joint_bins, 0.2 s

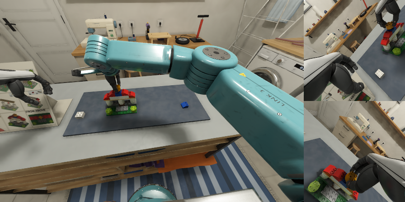R joints 104 -8 -88 70 58 -85 77, 562 113 1008, 0 0 -100, 100 2 0, 24, tips 15 27 124, 24 66 125, 6 65 125. L joints 121 82 -98 114 83 -67 24, 492 381 1042, 0 0 -100, -98 17 0, 42, tips 15 -19 124, 24 -75 125, 6 -75 125. Torso joints 262. Base. Head -7 47. Camera 165 -9 1316, 68 -8 -73, -12 -99 0

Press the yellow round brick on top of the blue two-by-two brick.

128 128 128 128 128 128 128 23 128 128 128 128 128 128 128 128 128 128 128 128 128 128 128 128 111 128 128 128 128 128 128 128 128 128 128 128 128 128 128 128
